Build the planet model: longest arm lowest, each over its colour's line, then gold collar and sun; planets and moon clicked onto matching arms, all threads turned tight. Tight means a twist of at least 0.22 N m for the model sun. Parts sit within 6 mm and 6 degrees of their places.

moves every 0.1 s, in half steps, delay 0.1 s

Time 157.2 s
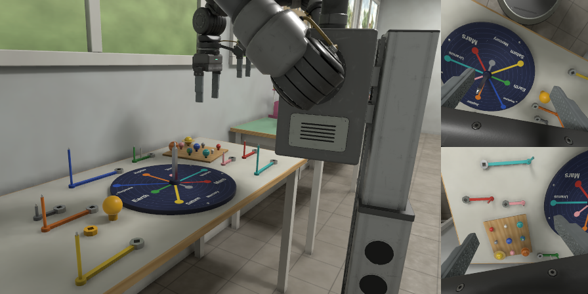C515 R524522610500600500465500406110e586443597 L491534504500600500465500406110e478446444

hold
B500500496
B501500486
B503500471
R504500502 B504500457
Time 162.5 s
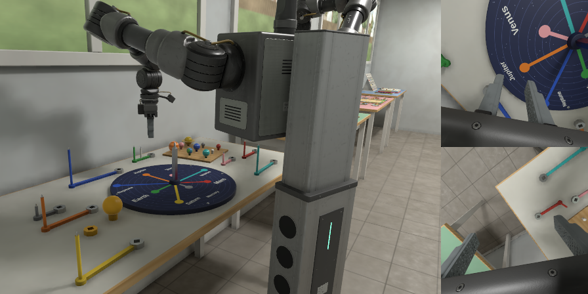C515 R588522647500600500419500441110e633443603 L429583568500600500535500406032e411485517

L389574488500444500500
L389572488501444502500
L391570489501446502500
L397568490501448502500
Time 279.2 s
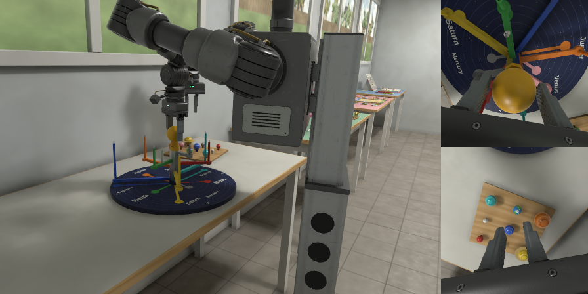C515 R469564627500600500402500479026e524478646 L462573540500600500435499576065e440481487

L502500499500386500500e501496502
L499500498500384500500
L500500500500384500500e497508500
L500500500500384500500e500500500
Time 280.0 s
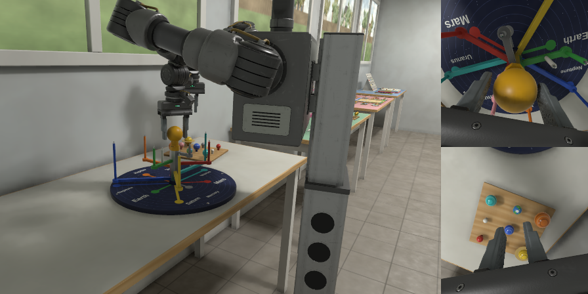C515 R469564627500600500402500479026e524478646 L462573540500600500413500450065e440482487

L500500500500500500476
hold
hold
hold
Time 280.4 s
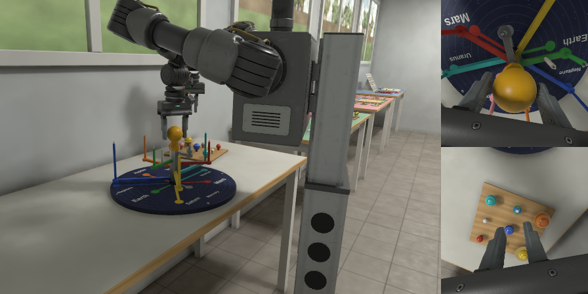C515 R469564627500600500402500479026e524478646 L462573540500600500414500449056e440482487

hold
hold
L500500500500524500500
L500500500500566500500
L500500500500600500500
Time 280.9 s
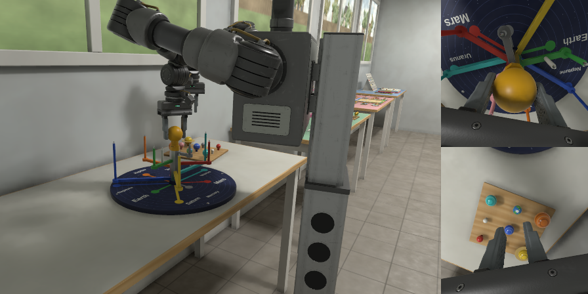C515 R469564627500600500402500479026e524478646 L462573540500600500412500453054e440481487

L500500500500612500500e511474502
L500500500500614500500
L500500500500616500500
L500500500500616500500e514474502
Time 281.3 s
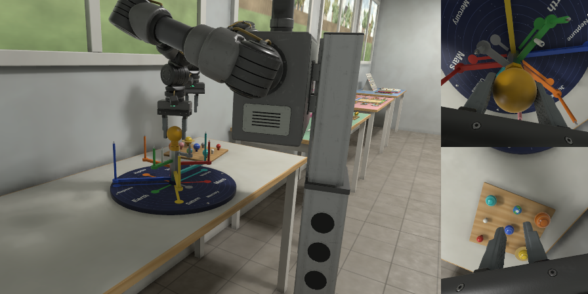C515 R469564627500600500402500479026e524478646 L462573540500600500405500532054e443476488

L500500500500614500500
L500500500500616500500
L500500500500616500500
L500500500500614500500e517476507
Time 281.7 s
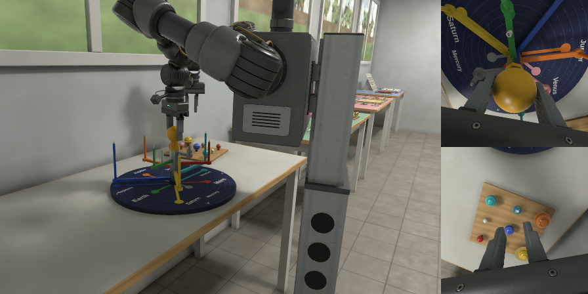C515 R469564627500600500402500479026e524478646 L462573540500600500448500585054e445473488

L500500500500616500500
L500500500500616500500
L500500500500616500500
L500500500500614500500e524474510
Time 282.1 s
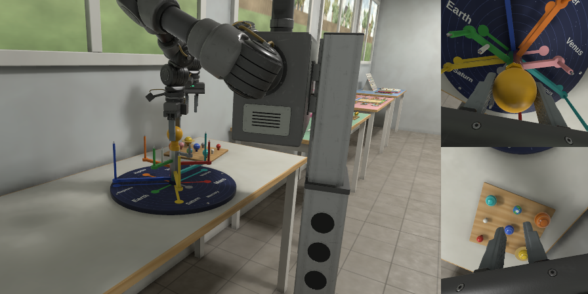C515 R469564627500600500402500479026e524478646 L462573540500600500524500597054e448469489

L498500501501616502500e513486505
L498498501501614502500
L498498501501616502500e500500500
L500498500500614500500e498502501
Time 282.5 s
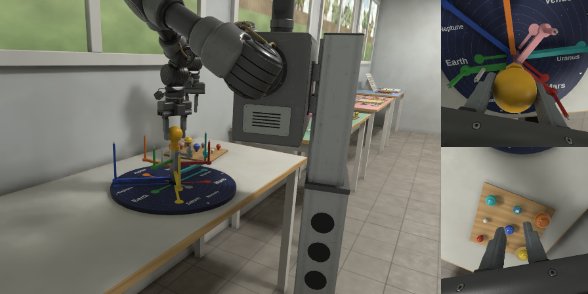C515 R469564627500600500402500479026e524478646 L462573540500600500586500552054e450466490

L500500500500614500500
L500498500500614500500e500500500
L500498500500614500500
L500498500500616500500e496504498
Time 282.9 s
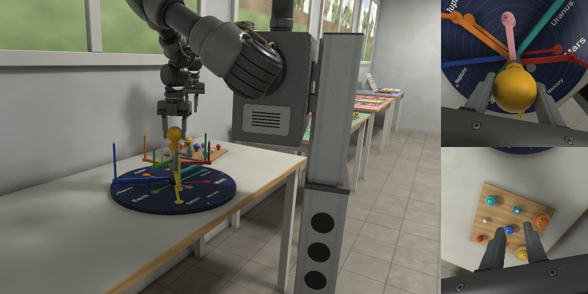C515 R469564627500600500402500479026e524478646 L462573540500600500597500477054e450465491

L500498500500618500500
L500498500500616500500e500500500
L500498500500616500500e499500498
L500498500500618500500
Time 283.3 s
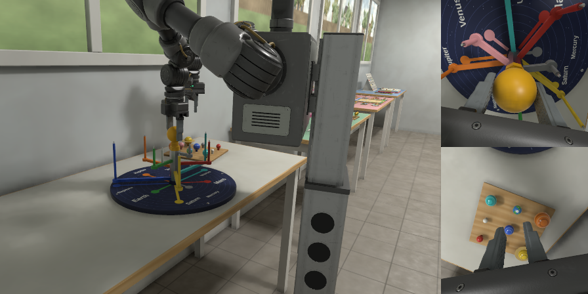C515 R469564627500600500402500479026e524478646 L462573540500600500553500415054e451465491

L500498500500618500500
L500498500500602500500
L500498500500574500500
L500498500500552500500
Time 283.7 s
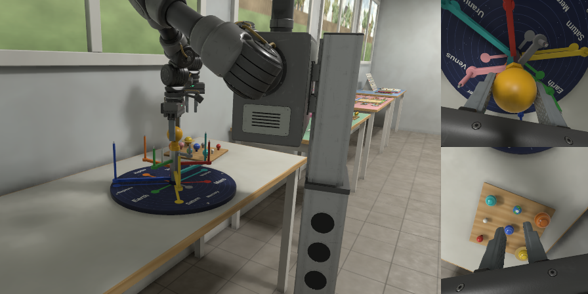C515 R469564627500600500402500479026e524478646 L462573540500600500480500402054e452464492

L500500500500500500500
hold
hold
hold
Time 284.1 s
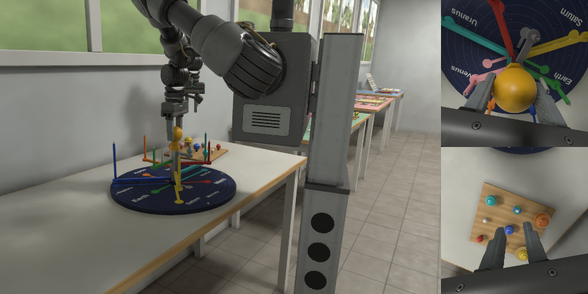C515 R469564627500600500402500479026e524478646 L462573540500600500469500405054e453463492

hold
L500500500500496500511
hold
hold
hold
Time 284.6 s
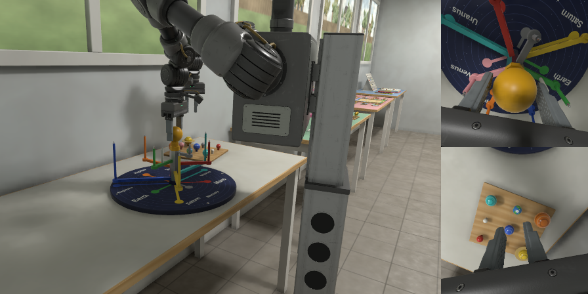C515 R469564627500600500402500479026e524478646 L462573540500600500470500405065e453463492

R500500500500500500540
R493510505500504500500 L499484498
R484524512500512500500 L500460497
R469548522500524500500 L491434484500496500500
R456570531500536500500 L481420462500490500500
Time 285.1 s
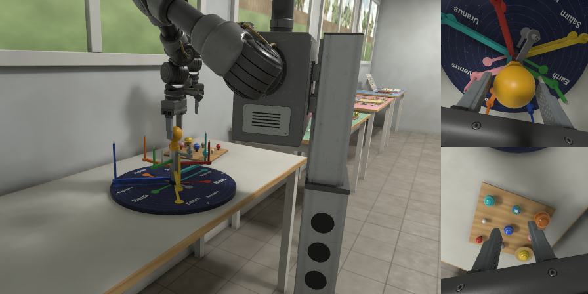C515 R468566628500600500402500482046e523479646 L462570540500600500470500405065e453461490

R446586538500542500500 L463436431500482500500
R440592543501546502500 L448466399502476499500
R439596546501546502500 L437492378499470498500e456482389
R441592542501544502500 L434506373499468498500e459490387
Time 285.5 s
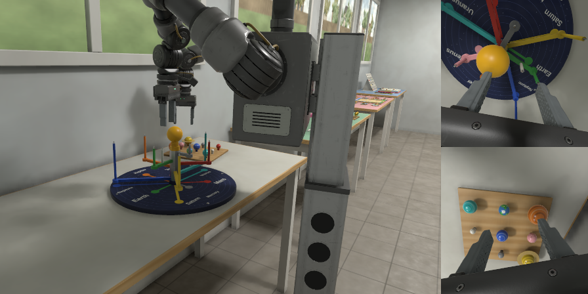C515 R458581635500600499400500509066e513488645 L456558528500600500481500402065e450452475

R451576535501538502500 L435510374500466500500
R465554527501528502500 L438510375500468500500
R479530515501516502500 L438508375498468501500e465520375
R492512506 L437508373498468501500e463540365
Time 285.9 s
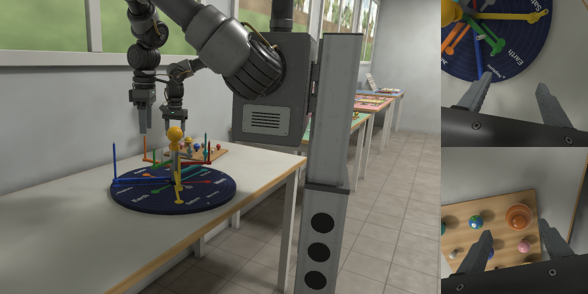C515 R448597642500600500406500534066e503500641 L443559503500600501503501400065e442451452

L437510373499468498500e469550360
L437510373499468498500e479556360
L434510373498466501500e491556364
L435508374498466501500e503558370
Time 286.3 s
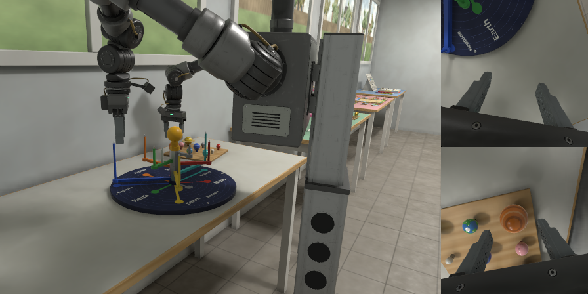C515 R447598643500600500407500537066e502501640 L430561478501600501525500403065e437460424

L436508376498468501500
L439508379498470501500
L446508396498474501500
L460506423498480501500
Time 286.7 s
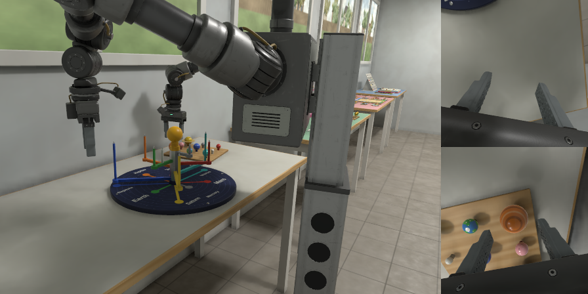C515 R447598643500600500407500537066e502501640 L418563453501600501546500411065e439470400

L474502457498488501500
hold
L496498498
hold
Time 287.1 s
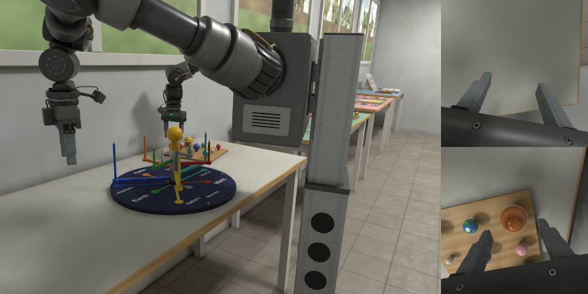C515 R447598643500600500407500537066e502501640 L412564442500600500554500416065e442473393

hold
R500516497
R500534497
R500550497
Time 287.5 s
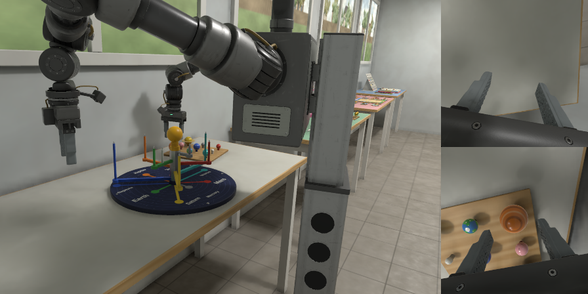C515 R447599643499600500407500537066e502501640 L412564442500600500554500416065e442473393

R500552500 L501500502
R500546500
R500532500
hold
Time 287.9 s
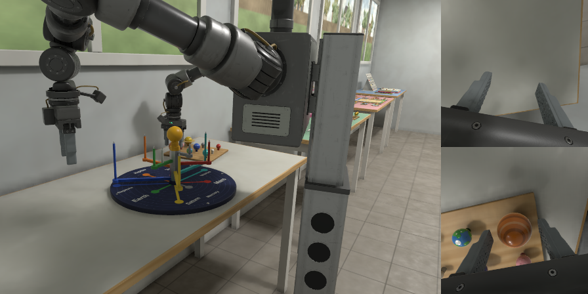C515 R447609643500600500407500537066e500508639 L412564442500600500554500416065e442473393

R500504500
hold
R500500500500500500470
hold
hold
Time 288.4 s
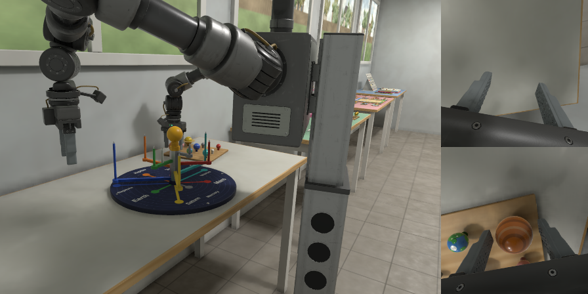C515 R447611643500600500407500537066e500509639 L412564442500600500554500416065e442473393

hold
hold
hold
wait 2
R502476499
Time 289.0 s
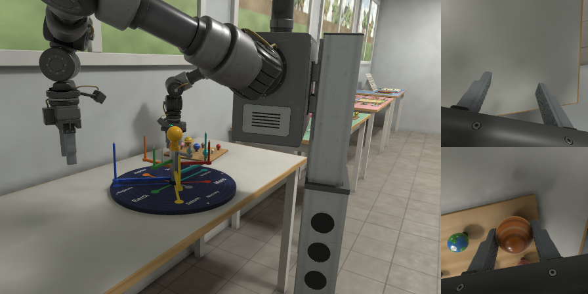C515 R447611643500600500407500537046e500509639 L412564442500600500554500416065e442473393

R500452493
R494428467
R488420438
R482422410e482446481
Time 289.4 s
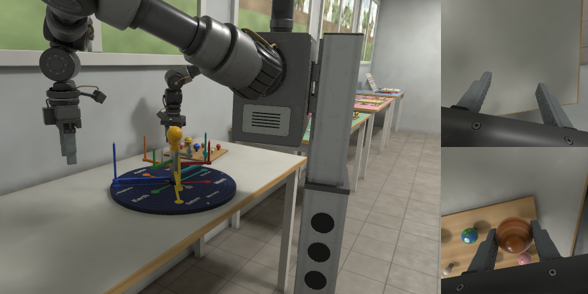C515 R446601639499600500407499537046e501504640 L412564443500600500554500416065e442473393

R480430392
R478436383499498498500
R479440385
R478440383
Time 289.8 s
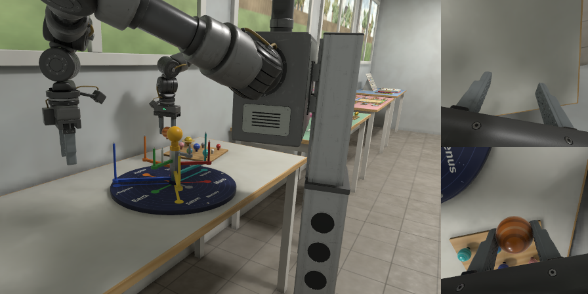C515 R442587618500600500407500536046e497494635 L412564442500600500554500416065e441473393

R478440383500498500500
R479440380
R481440383e456444431
R478440383e457438422
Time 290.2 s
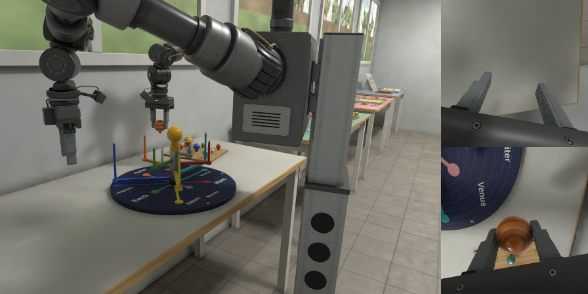C515 R438575595500600500407500536046e489487626 L412564442500600500554500416065e441473393

R479440387500498500500
R482444395e467454426
R484452408e475452427
R488462428e482462440
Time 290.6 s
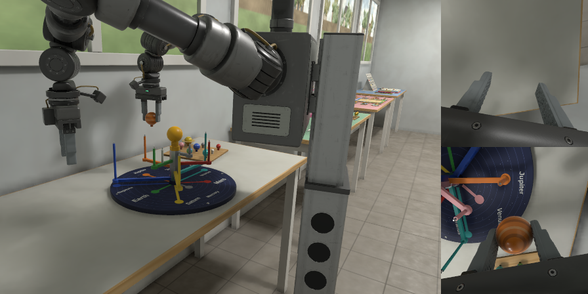C515 R434564573500600501406500535046e481476611 L412564442500600500554500416065e442473393

R490470441e486476453
R492478461
R495488476
R497494490
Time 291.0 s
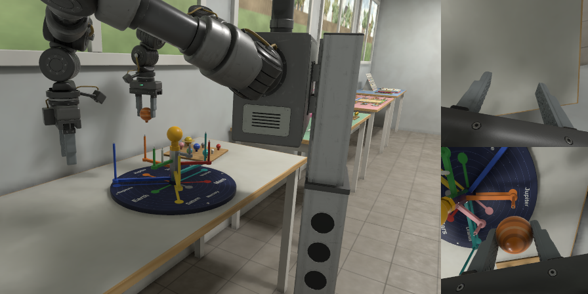C515 R433558562500600500406500535046e478471600 L412564442500600500554500416065e442473393

hold
hold
R497520495
R494540487
R495554489
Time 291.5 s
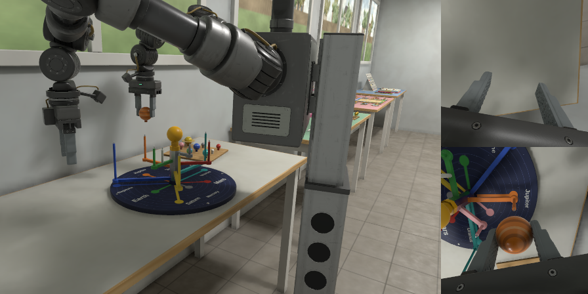C515 R432559561500600500406500535046e477471599 L412564442500600500554500416065e442473393

R497550492
R499538498
R500524500
R501512502
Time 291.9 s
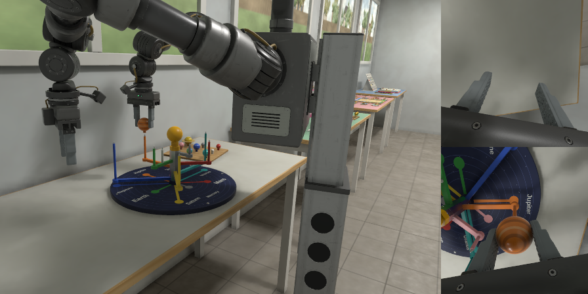C515 R431569559500600500406500535046e474478598 L412564442500600500554500416065e442473393

hold
hold
hold
R500506500
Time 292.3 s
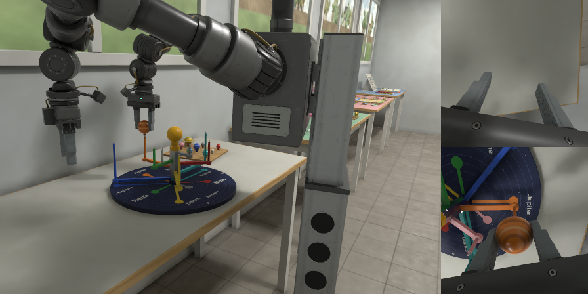C515 R431570559500600500406500535046e474478598 L412564442500600500554500416065e442473393

R500512500
R502516499
R500518500
R500524500499498498500
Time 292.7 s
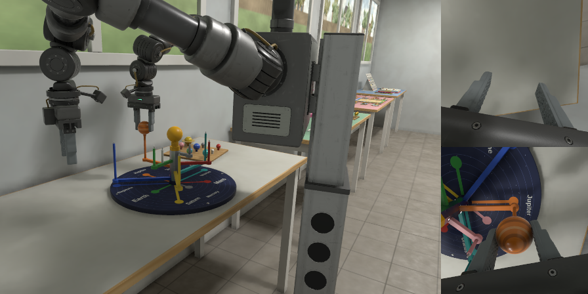C515 R431571559499600500406499535046e473479598 L413564442500600500554500416065e442473393

R500528500
R502528499
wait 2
R502512499
R502500499499500498513
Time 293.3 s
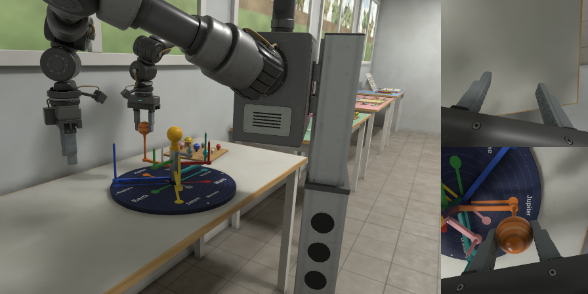C515 R431572560499600500406499534046e473480598 L413564442500600500554500416065e441473393

R502498499
hold
hold
hold
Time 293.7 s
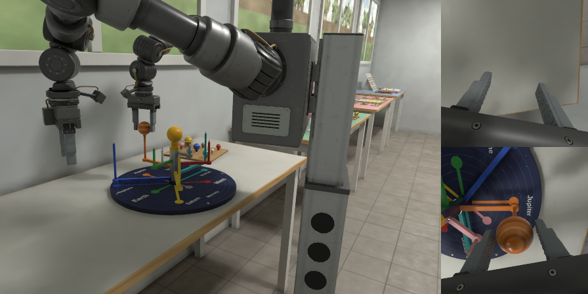C515 R431571559500600500406500534059e474479599 L412564442500600500554500416065e442473393

hold
R500496500
R501476502
R505456507
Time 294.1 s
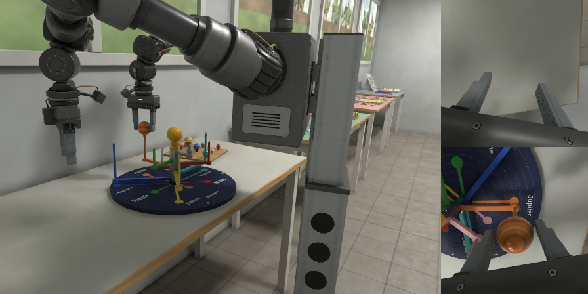C515 R431571559500600500406500534059e474479598 L412564442500600500554500416065e442473393

R514450527
R524464551
R538498581
R546534600500502500500
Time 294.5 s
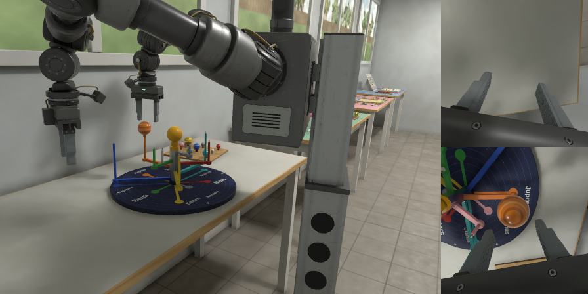C515 R434563566500600500406500534059e478474603 L412564442500600500554500416065e442473393

R550556609e548526588
R552562611
R552562611
R552562608500502500500
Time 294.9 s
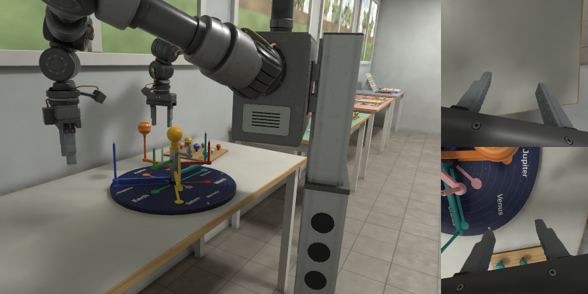C515 R445575590500600500406500535059e490480624 L412564442500600500554500416065e441473393

R553562609
R552562608
R552564611
R550562609502502499500e570552561
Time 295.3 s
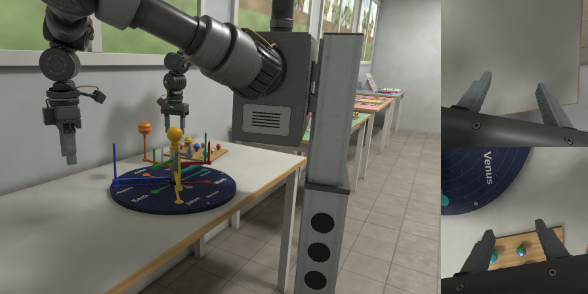C515 R454586609500600499407500536059e500487635 L412564442500600500554500416065e442473393

R551562606e567560553
R546558600500502500485e568560547
R538546581
R526532557
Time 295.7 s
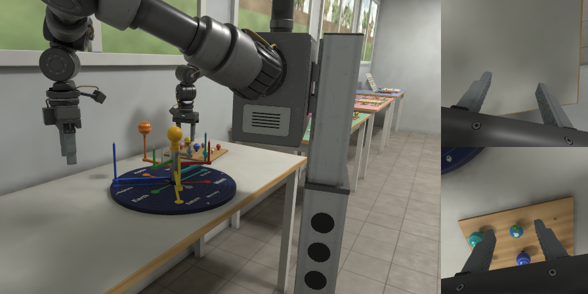C515 R464598630500600499407500537050e513498646 L412564442500600500554500416065e442473393

R513514528
hold
hold
R500500500
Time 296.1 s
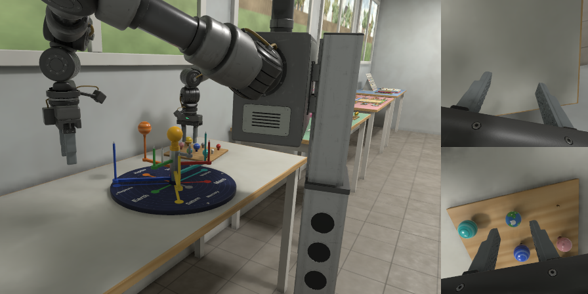C515 R466600635500600500407500537044e518501649 L412564442500600500554500416065e442473393

hold
hold
hold
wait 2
R500516497
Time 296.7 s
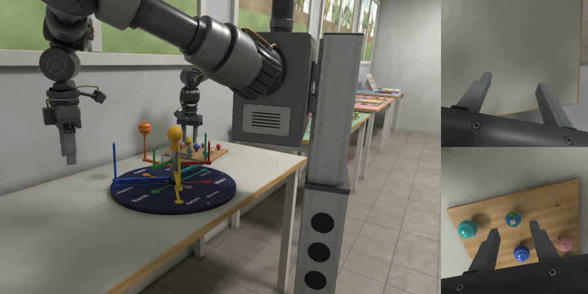C515 R466601635500600500407500537044e518501649 L412564442500600500554500416065e442473393

R503534498
R503550498
R500552500
R500544500
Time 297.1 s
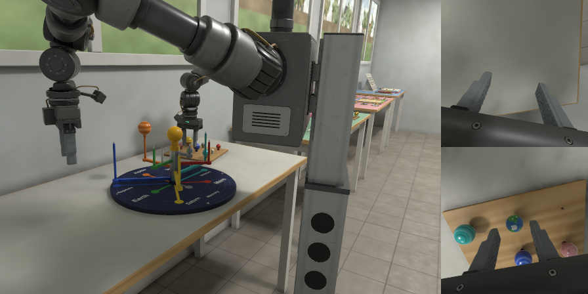C515 R467606635500600500407500537044e517504648 L412564442500600500554500416065e442473393

R500532500
R500516500
hold
hold
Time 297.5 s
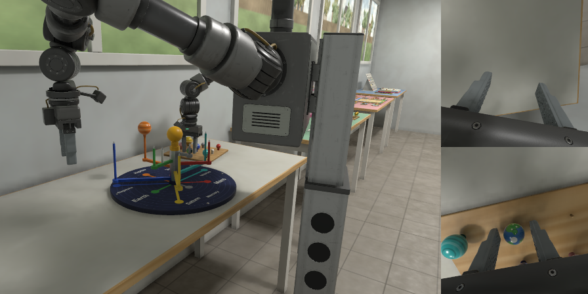C515 R467613635500600500407500537044e515508648 L412564442500600500554500416065e442473393

R502498499500500500470
hold
hold
R500500500
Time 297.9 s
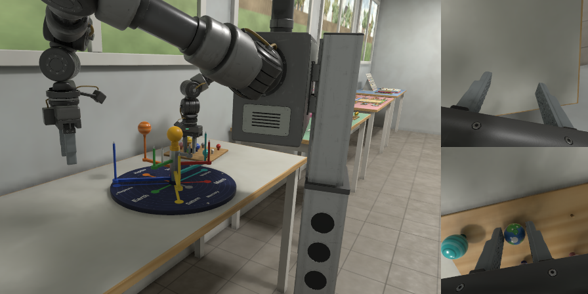C515 R467613635500600500407500537027e515508648 L412564442500600500554500416065e442473393

hold
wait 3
R499476498
R497448490500502500500
R494424460500506500500
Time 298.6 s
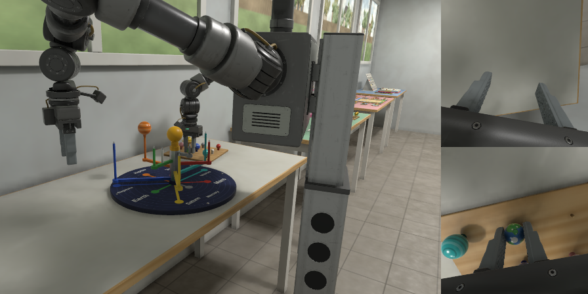C515 R467612635500600500407500537026e515508648 L412564442500600500554500416065e442473393

R491418428500508500500
R483422400502512499500e461450476
R481430383502514499500
R480436375499514498500
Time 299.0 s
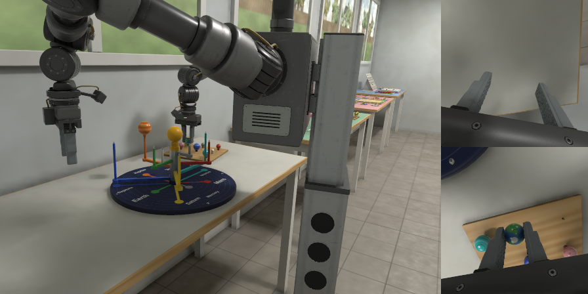C515 R464595620500600500410499543026e510497644 L412564442500600500554500416065e442473393

R480436375499514498500
R479436377499516498500
R480436375500516500500e428450433
R480438375500516500500e430432419
